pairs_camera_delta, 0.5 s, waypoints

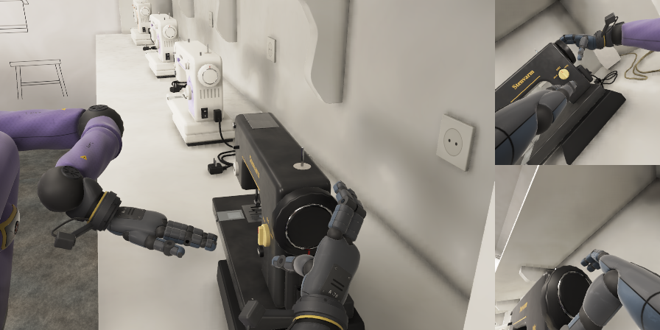R 84 83 659, -20 -39 90, 65 -74 -17, 83, tips 17 -25 96, 26 108 97, 7 108 97. L -134 164 789, 35 86 36, -94 32 14, 26, tips 52 -88 63, 26 -130 85, 7 -130 85. Camera 585, -1 -92 -39

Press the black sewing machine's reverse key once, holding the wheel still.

R: position x=+4 y=+17 z=-54 thumb thumb_x=+1 thumb_y=-6 thumb_z=-6 index index_x=+0 index_y=+6 index_z=-5 middle middle_x=+0 middle_y=+6 middle_z=-4 | L: grip=-1 thumb thumb_x=+0 thumb_y=+1 thumb_z=+0 index index_x=+0 index_y=+0 index_z=+0 middle middle_x=+0 middle_y=+0 middle_z=+1
